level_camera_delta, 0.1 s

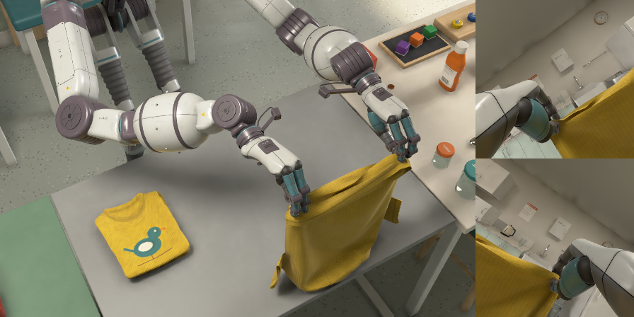R 124 1077 725, 34 74 -58, 38 -67 -64, 0, tips 22 52 152, 29 72 154, 5 69 154. L 374 1080 873, 34 75 -57, -37 66 65, 0, tips 21 -50 152, 29 -70 154, 6 -68 153. Base. Camera 1432, -1 78 62, 100 1 0

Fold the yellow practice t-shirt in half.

R486523521502500501500t504527487i500479491m501492496 L487523522502500501500t505473488i501520492m500507496 B500500500
